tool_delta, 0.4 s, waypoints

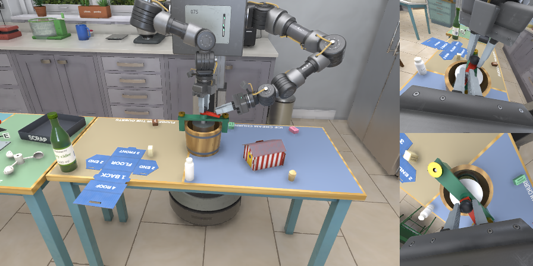R 20 496 1020, 0 100 0, 54 0 84, 28. L 83 496 1000, -94 34 -1, -1 0 100, 8. Base. Camera 702, 0 52 85, 100 -1 0

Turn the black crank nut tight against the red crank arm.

R500500500500500565498 L500500500500500500501 B500500500
